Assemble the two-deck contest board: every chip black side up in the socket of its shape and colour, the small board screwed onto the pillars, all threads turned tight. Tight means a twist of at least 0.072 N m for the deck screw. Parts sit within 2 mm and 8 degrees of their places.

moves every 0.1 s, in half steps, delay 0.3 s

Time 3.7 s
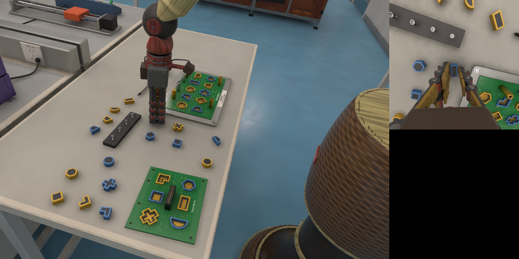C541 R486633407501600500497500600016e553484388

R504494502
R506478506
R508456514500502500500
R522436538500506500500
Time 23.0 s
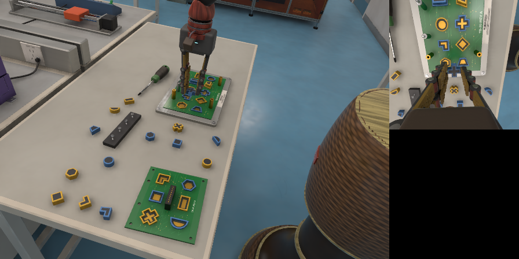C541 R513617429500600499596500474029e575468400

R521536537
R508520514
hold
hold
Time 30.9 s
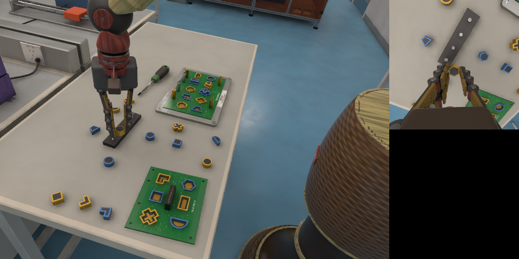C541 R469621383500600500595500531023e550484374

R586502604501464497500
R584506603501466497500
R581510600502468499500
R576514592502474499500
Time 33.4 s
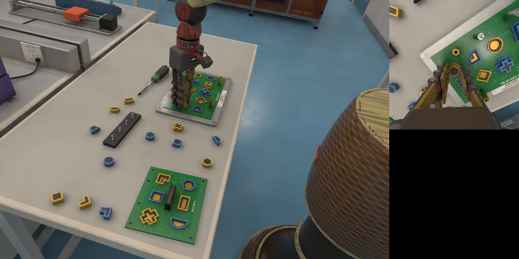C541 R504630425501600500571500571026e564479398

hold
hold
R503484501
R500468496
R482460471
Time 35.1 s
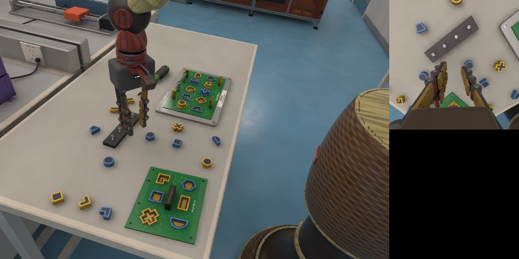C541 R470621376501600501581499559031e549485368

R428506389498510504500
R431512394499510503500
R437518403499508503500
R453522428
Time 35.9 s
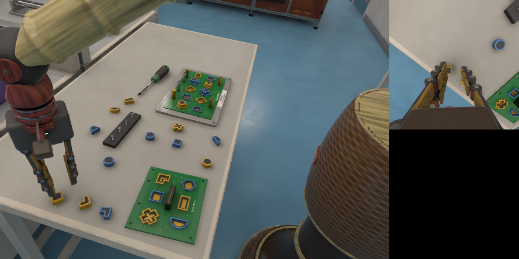C541 R441628334501600501587498549031e535512347

hold
hold
hold
R504508500500502500500
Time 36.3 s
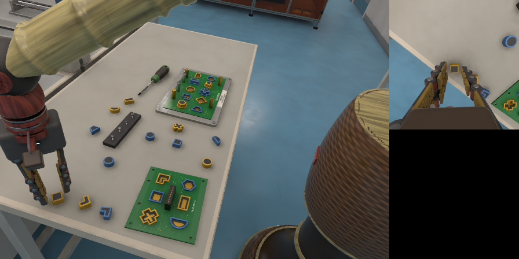C541 R440628332500600500587500549031e535513347

R504518500
R506520501
R503512501500500500480
Re490518499
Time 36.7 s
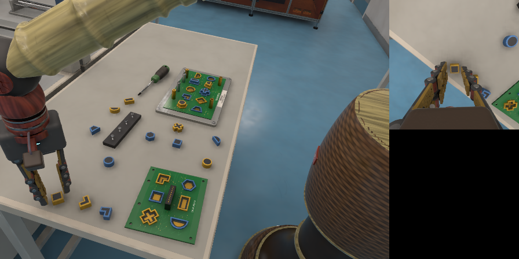C541 R440630332501600500587499548031e534515347

R504498500
hold
hold
hold
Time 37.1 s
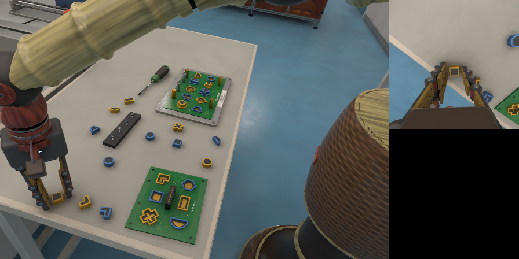C541 R440633332501600500587499548031e534516347

hold
hold
hold
hold
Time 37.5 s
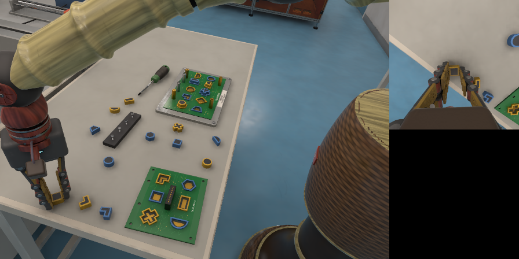C541 R440633332501600500587499548022e534515347

R505492504
R511476510
R517456520
R540442548
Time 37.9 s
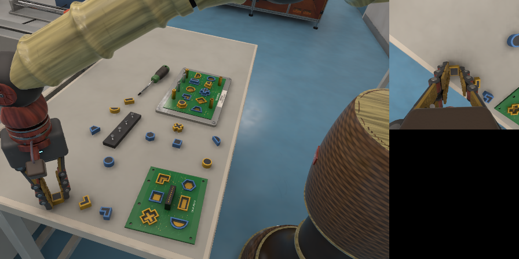C541 R440633332501600500587499548021e534515347

R562442577
R577448596
R581458603499500498500
R583470606
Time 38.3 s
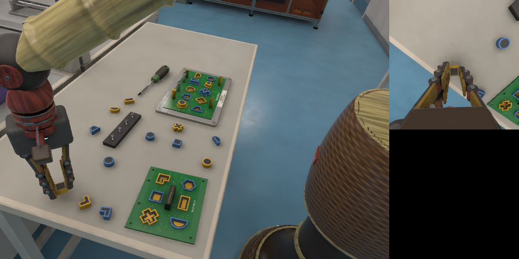C541 R446625339500600500587500548021e539500352

R583478606
R584482608
R585486610501498497500
R585488610
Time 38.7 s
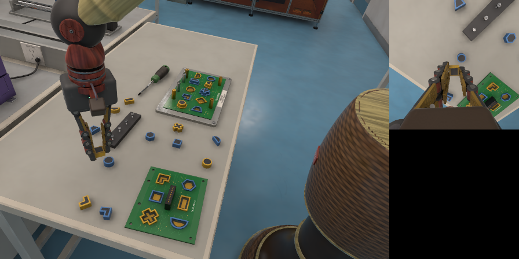C541 R462617361499600499588501548021e549483364

R584492608
R584494608
R584498608
R585502610
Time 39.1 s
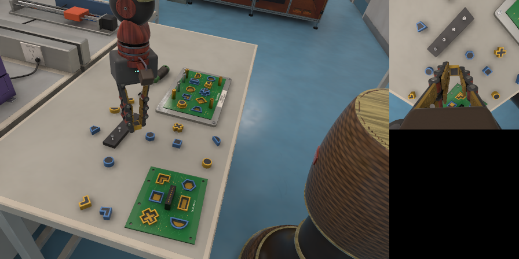C541 R480615383500600499587501549021e559473376

R585506610
R586510607502498499500
R583514606
R581526603
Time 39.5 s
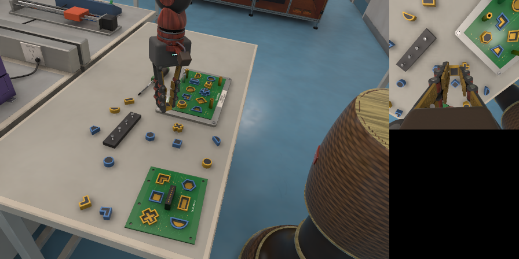C541 R497616406500600498587501549021e567468388

R574534595
R552540569
R529536539
R511522514
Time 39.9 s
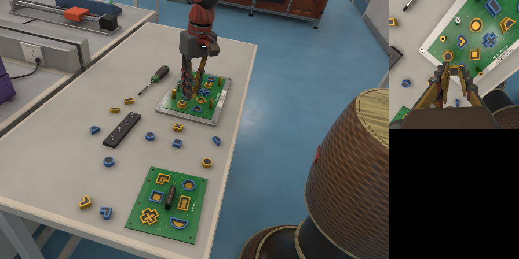C541 R512619425500600498587501550021e572468397

R504506502
hold
hold
R502502499
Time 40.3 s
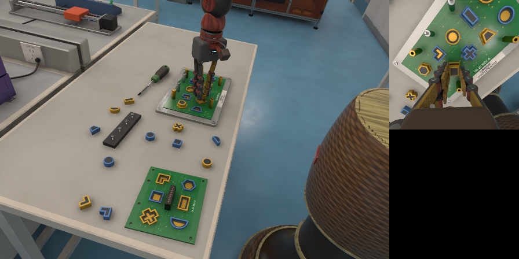C541 R519627435500600499587500550021e573472404

R502510499
R502516499
R503514501
R503508501
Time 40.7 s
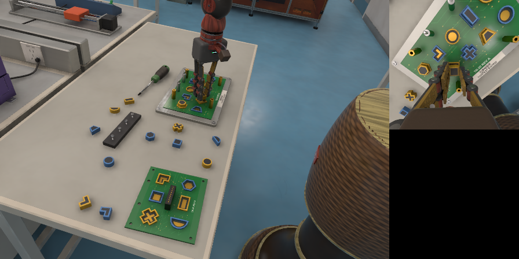C541 R520627435500600499587500550021e573472404

hold
hold
R503502498500500500510
R503502498500500500508
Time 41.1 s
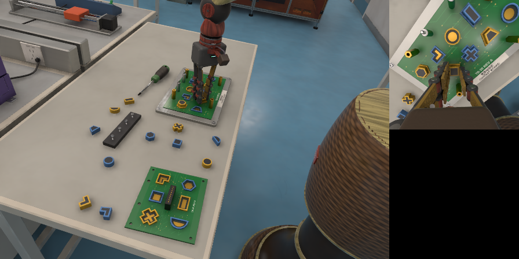C541 R520630435500600499587500550021e572474404

hold
hold
hold
hold
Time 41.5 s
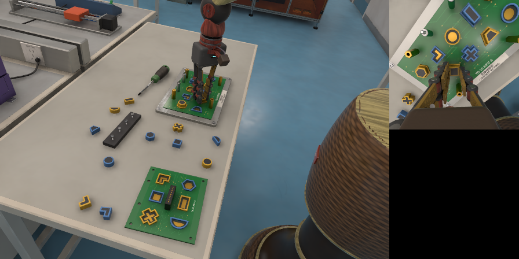C541 R520630435500600500587500550021e572474404

hold
hold
hold
hold
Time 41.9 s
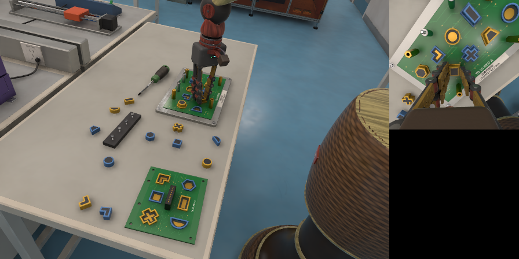C541 R520630435500600499587500550028e572474404

R504486500
R503468498500500500507
R502448485
R504440465
R507454427500498500500
R506472397499496498500
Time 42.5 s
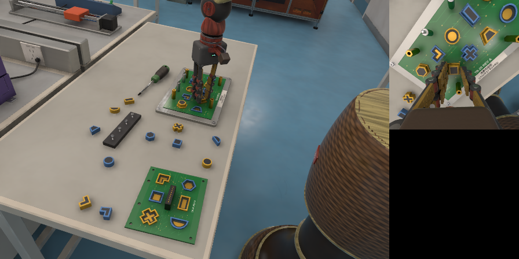C541 R520626434500600499587500550029e574470402

R506488378499496498500
R506494378500496500500
R508502377498496501500
R507506380497496499500
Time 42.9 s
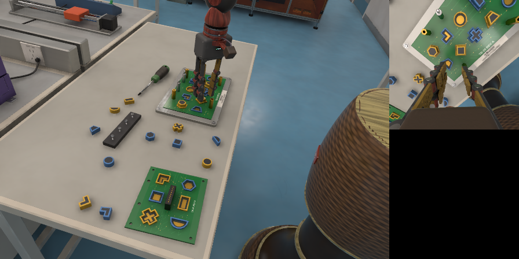C541 R521618421500600500586500551036e577464394

R507510380497496499500
R508516381497494499500
R510524388
R508532400498496501500
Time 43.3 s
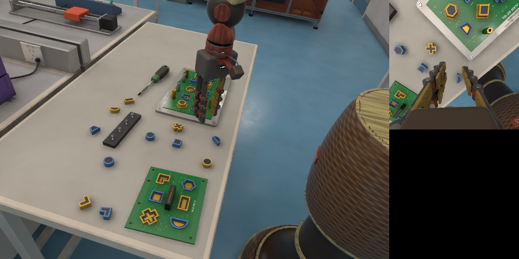C541 R522619392501600501584499554036e576461377

R504534431
R503532463
R500518486
hold
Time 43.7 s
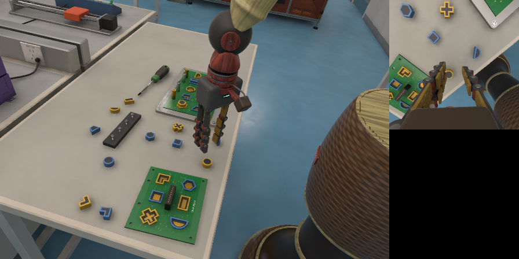C541 R523624371501600501583499556036e574463368

hold
hold
hold
R503510501
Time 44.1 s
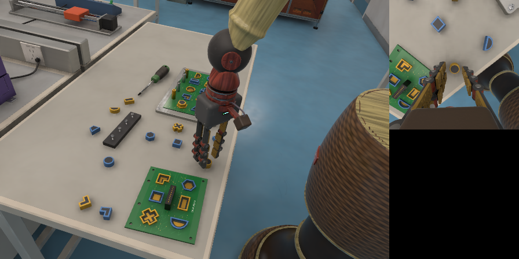C541 R523628366501600500582499557036e571466365

R504520502
R504520502497500499500
R501512502498500501479
R503504501
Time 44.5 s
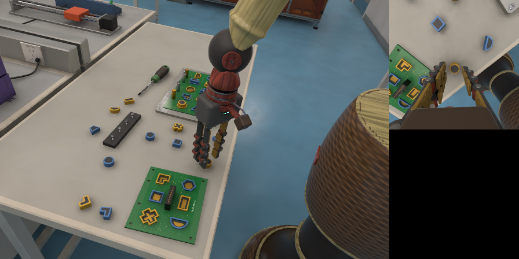C541 R523630366501600500582499557036e570467365

R504498500500500500500
hold
hold
hold
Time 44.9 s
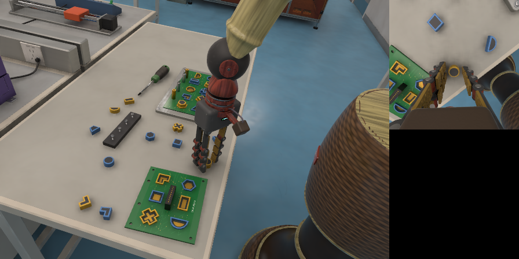C541 R523633366501600499583500557033e568469366

hold
hold
R501494502
R501478509
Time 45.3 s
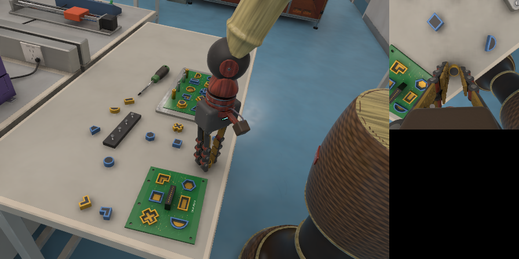C541 R523633366501600499582500557024e568469366

R499460524500496500500
R495446560500486500500
R489442596500474500500
R483450619500468500500
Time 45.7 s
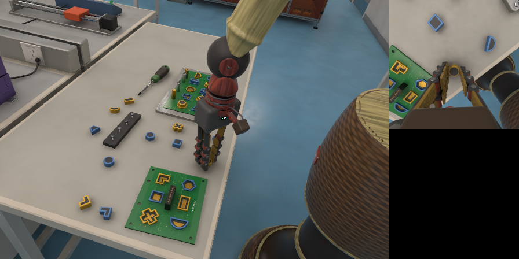C541 R523630368501600499582500557024e571466367

R482462629502464499500
R481476632503462501500
R482482634503460501500
R482488634503460501500
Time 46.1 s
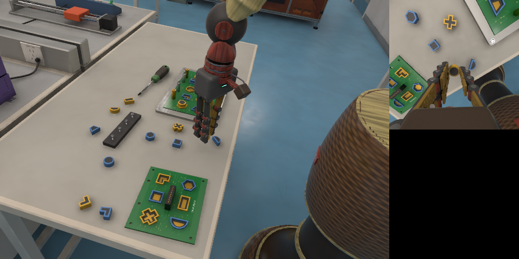C541 R520620388501600498570501571024e575462379

R482492637503462501500
R483500635503462501500
R482506634503462501500
R484518628503466501500
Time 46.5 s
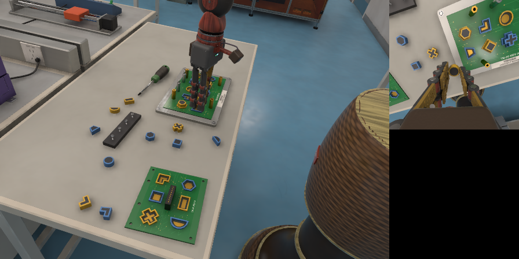C541 R515617415500600498547502588024e575465393

R485530616503474501500
R489540577503484501500
R495540536
R499524510
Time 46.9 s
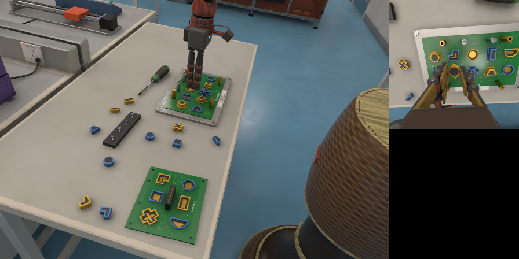C541 R511620443501600498523502597024e571474408

Re485504507
hold
hold
R502506499
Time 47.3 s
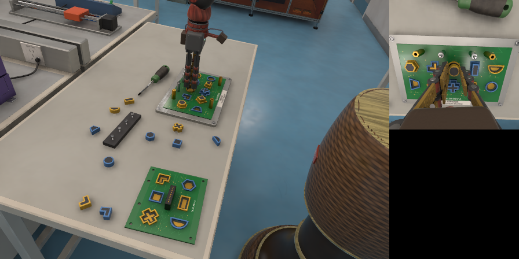C541 R510627451501600499518501598024e569479412

R502512499
R502516499
R502514499
R503508498501500502500
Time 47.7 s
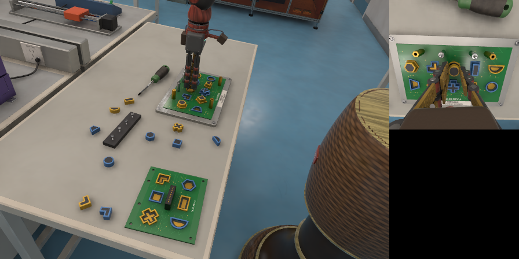C541 R510628450501600499518501598024e568480412

hold
hold
R502504499499500498510
R502504499500500500508
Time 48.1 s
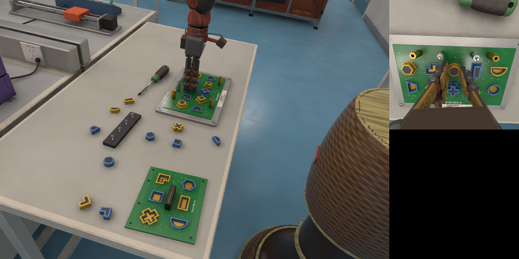C541 R510630450500600499518501598024e568481412

hold
hold
hold
R503502498
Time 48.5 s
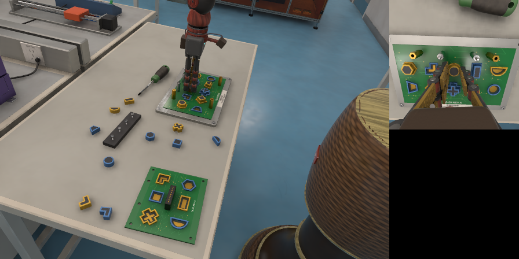C541 R510630450500600499518501598024e568481412

hold
hold
hold
hold
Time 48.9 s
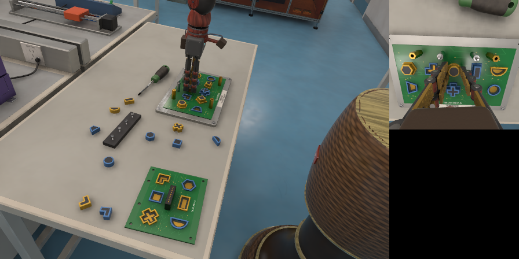C541 R510630451500600499518501598031e568481413

R503486498
R502468496500500500504
R492448484
R483440461
R463452429
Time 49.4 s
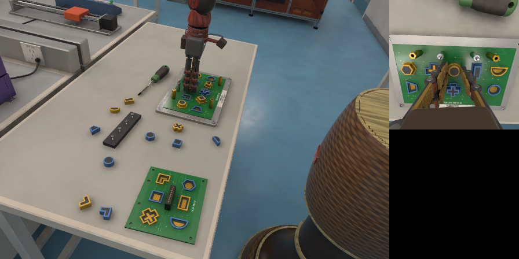C541 R510629450500600499518501598032e569479412

R447474401
R438488386
R437492384
R439494387
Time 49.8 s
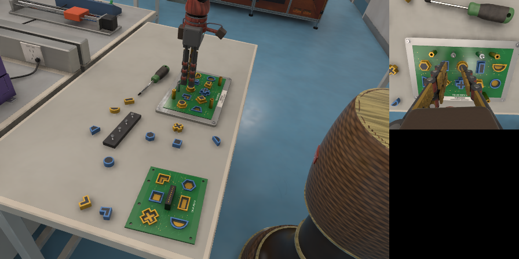C541 R505619440500600500518500598036e568473402

R442498388
R442500388
R439502387
R439504387
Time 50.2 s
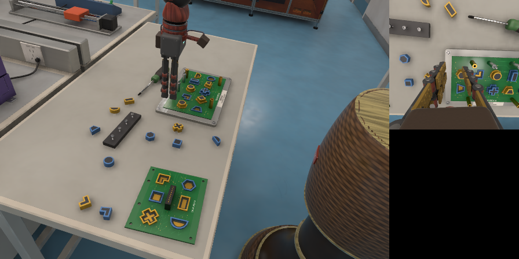C541 R491618416501600500519499598036e561474389

R440508389
R441510391
R441514391
R445520393
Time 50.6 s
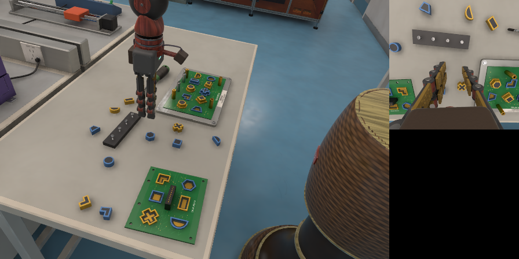C541 R478619392501600501518499598036e553479377

R448526403
R464528431
R478526462
R494514487
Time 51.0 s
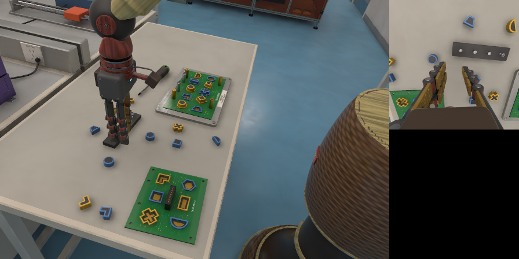C541 R465624369501600501518499598036e546489365

hold
R503494501
hold
hold
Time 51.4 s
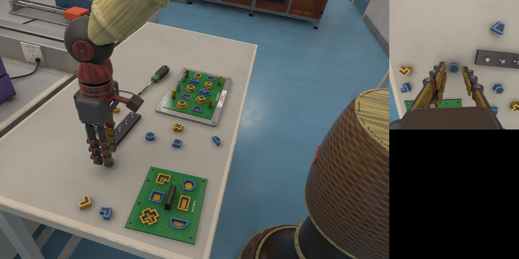C541 R461629361501600500518500598036e543493362

R501498502
hold
hold
R504496502
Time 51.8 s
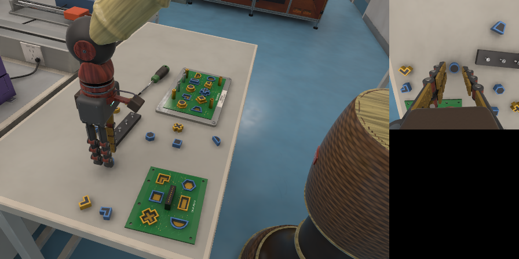C541 R461629361501600500518500598036e543493362

hold
hold
hold
R503508501
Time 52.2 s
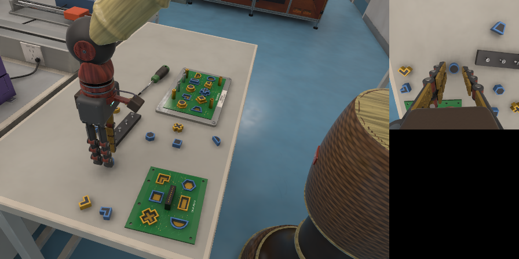C541 R461629361501600500518500598036e543493362

R503518501
R504520500
R503512501500500500479
hold
hold
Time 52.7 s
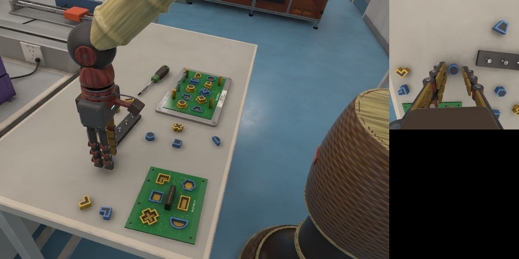C541 R461632361501600500518500598036e542495362

hold
hold
hold
hold
